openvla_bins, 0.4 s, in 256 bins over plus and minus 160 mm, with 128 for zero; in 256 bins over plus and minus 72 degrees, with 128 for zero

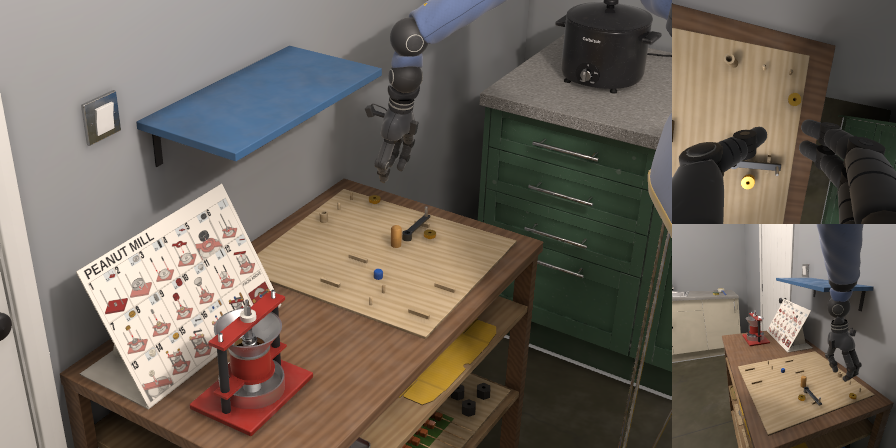R 135 -140 2584, -10 77 63, 46 -52 71, 43, tips 0 -34 177, 15 32 178, -15 32 178. Base. Camera 2129, -1 -86 -51

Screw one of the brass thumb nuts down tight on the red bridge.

99 145 182 113 140 124 72 128 128 128 128 128 128 128 128 128 128 128 128
